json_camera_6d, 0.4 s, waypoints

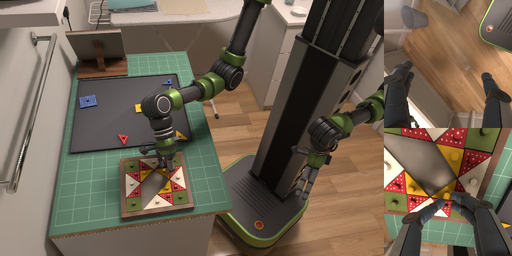R -89 133 1001, -4 68 73, -43 -67 61, 9, tips 0 -14 146, 12 13 146, -12 12 147. L 400 201 1002, -16 92 37, 53 -23 82, 126, tips 0 75 145, 12 -74 147, -12 -74 147. Base. Camera 870, 5 -68 -73
{"right": {"position": [-0.089, 0.133, 1.001], "rotation": [-0.904, 0.284, -0.321, -0.426, -0.672, 0.605], "gripper": 0.009, "thumb": [0.000, -0.014, 0.146], "index": [0.012, 0.013, 0.146], "middle": [-0.012, 0.012, 0.147]}, "left": {"position": [0.400, 0.201, 1.002], "rotation": [-0.832, -0.328, 0.447, 0.529, -0.231, 0.817], "gripper": 0.126, "thumb": [0.000, 0.075, 0.145], "index": [0.012, -0.074, 0.147], "middle": [-0.012, -0.074, 0.147]}, "base": [0.000, 0.000, 0.000]}

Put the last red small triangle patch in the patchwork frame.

{"right": {"position": [-0.107, 0.099, 0.988], "rotation": [-0.956, 0.183, -0.230, -0.291, -0.706, 0.645], "gripper": 0.010, "thumb": [0.000, -0.013, 0.146], "index": [0.012, 0.013, 0.147], "middle": [-0.012, 0.013, 0.147]}, "left": {"position": [0.400, 0.201, 1.002], "rotation": [-0.832, -0.327, 0.447, 0.530, -0.231, 0.816], "gripper": 0.126, "thumb": [0.000, 0.075, 0.145], "index": [0.012, -0.074, 0.147], "middle": [-0.012, -0.074, 0.147]}, "base": [0.000, 0.000, 0.000]}
